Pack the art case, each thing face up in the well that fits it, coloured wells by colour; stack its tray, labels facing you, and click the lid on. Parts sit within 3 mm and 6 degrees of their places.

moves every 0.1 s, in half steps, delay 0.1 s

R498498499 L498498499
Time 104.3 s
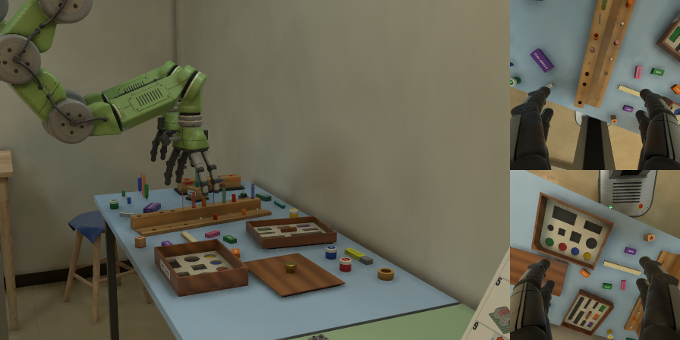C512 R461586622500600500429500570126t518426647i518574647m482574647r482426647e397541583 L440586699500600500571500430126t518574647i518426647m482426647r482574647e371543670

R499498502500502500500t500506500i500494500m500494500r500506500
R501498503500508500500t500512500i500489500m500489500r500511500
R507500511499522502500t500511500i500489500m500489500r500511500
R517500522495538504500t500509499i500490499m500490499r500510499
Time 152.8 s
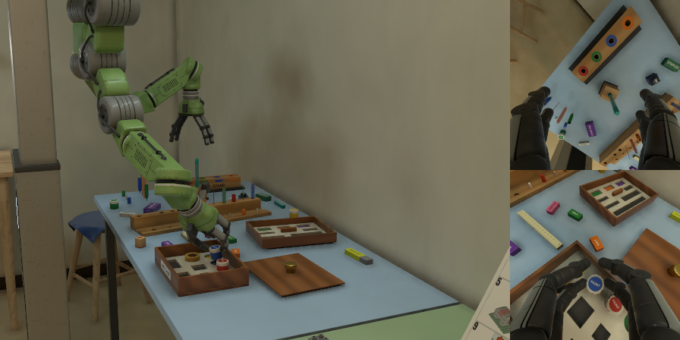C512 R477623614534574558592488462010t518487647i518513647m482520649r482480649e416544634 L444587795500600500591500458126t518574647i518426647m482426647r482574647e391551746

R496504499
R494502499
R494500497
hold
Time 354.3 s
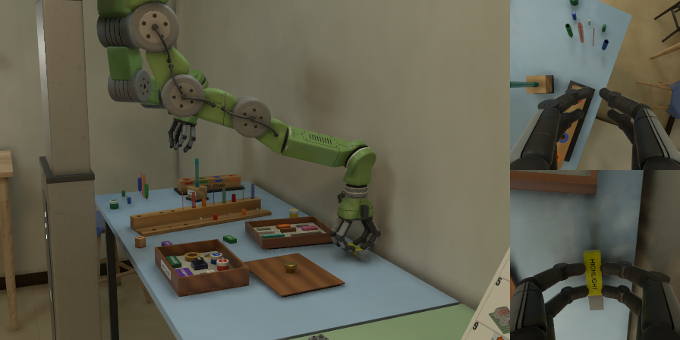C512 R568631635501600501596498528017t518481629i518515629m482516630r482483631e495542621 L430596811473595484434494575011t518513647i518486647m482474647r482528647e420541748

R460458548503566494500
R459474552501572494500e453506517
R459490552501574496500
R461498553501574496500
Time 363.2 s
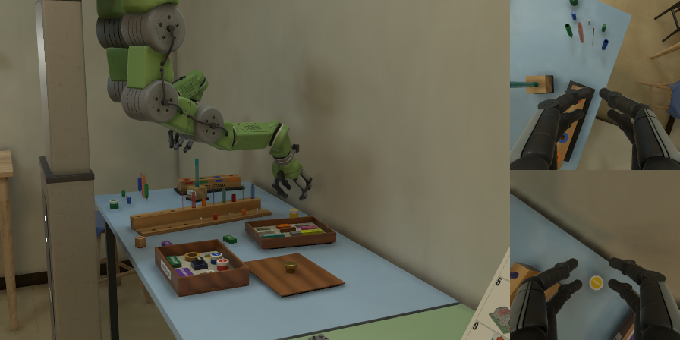C512 R535617723528582550587500451046t518467646i518529646m482529646r482471646e466550636 L430596811473595484434494575011t518513647i518486647m482474647r482528647e420541748

R500528498
R502548498t500501500m500502500
R502550498i500501500
R501534496
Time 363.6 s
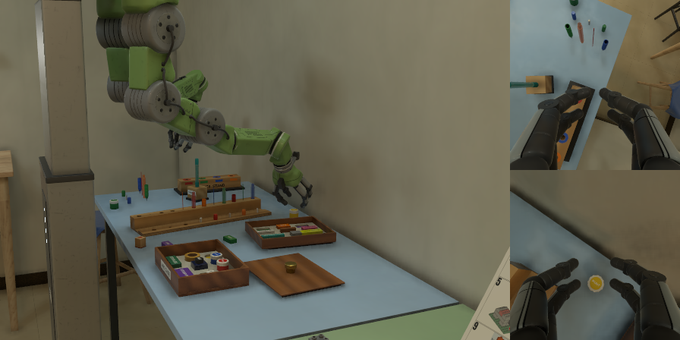C512 R536626723528582550587500451046t518469647i518531647m482531647r482469647e467552638 L430596811473595484434494575011t518513647i518486647m482474647r482528647e420541748

R499516496
R496506497
R498500498
hold
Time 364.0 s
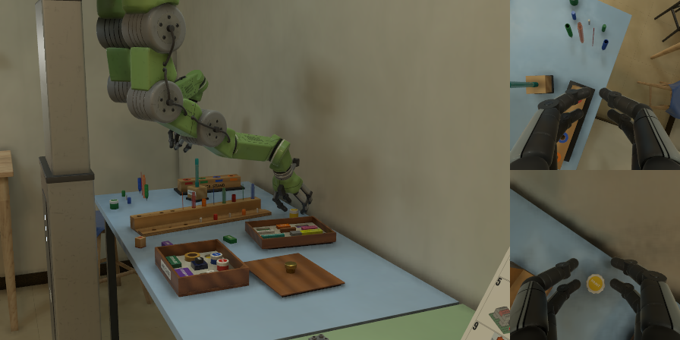C512 R536628723528582550587500451046t518469647i518531647m482531647r482469647e468552638 L430596811473595484434494575011t518513647i518486647m482474647r482528647e420541748

hold
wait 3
R498496498
hold
hold
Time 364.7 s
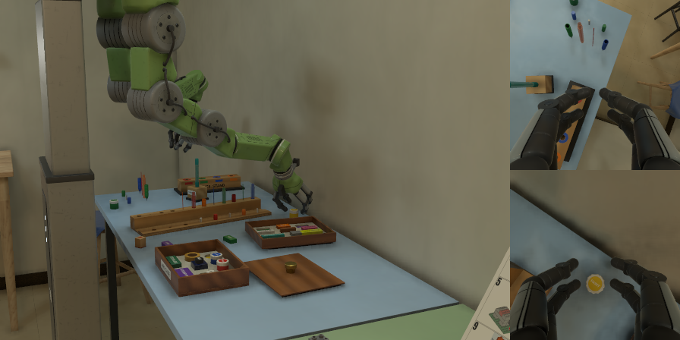C512 R536628723528582550587500451046t518469647i518531647m482531647r482469647e468552638 L430596811473595484434494575011t518513647i518486647m482474647r482528647e420541748

hold
Rt500516500i500491501m500491501r500509501
hold
Rt500515500i500490501m500491501r500510501
Ri500489499m500489500r500511499
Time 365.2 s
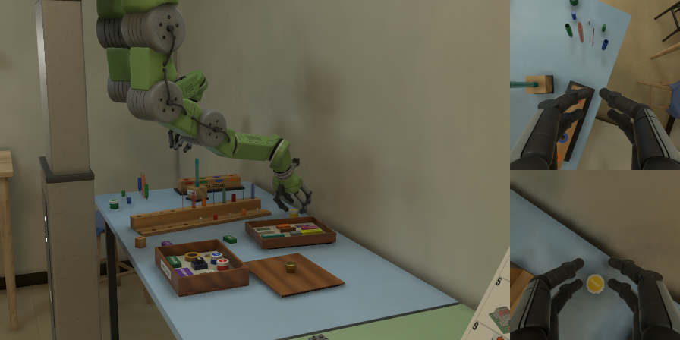C512 R536628723528582550587500451023t518484647i518523648m482523648r482477648e468552638 L430596811473595484434494575011t518513647i518486647m482474647r482528647e420541748

Ri500490499m500490499r500510499
Rm500488498r500513497
Rm500487497r500513497
hold
